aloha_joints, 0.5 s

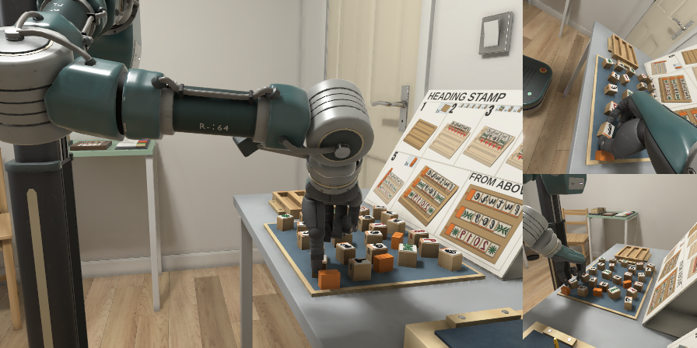R joints -14 62 10 89 98 -78 -80, 378 -418 34, -2 0 -100, 36 93 -1, 13, tips 15 28 125, 15 67 126, 6 44 74, -10 40 66, -22 39 59. Torso joints 728. Base. Camera 196 -936 263, 19 96 -20, 98 -19 0
[-0.236, 1.075, 0.179, 1.550, 1.717, -1.353, -1.399, 0.13, 0.015, 0.028, 0.125, 0.015, 0.067, 0.126, 0.006, 0.044, 0.074, -0.010, 0.040, 0.066, -0.022, 0.039, 0.059, 0.728, 0.000, 0.000, 0.000]

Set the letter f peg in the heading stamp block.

[-0.237, 1.076, 0.181, 1.551, 1.719, -1.355, -1.398, 0.00, 0.017, 0.050, 0.117, 0.019, 0.045, 0.118, 0.006, 0.044, 0.070, -0.010, 0.040, 0.062, -0.020, 0.040, 0.056, 0.728, 0.000, 0.000, 0.000]
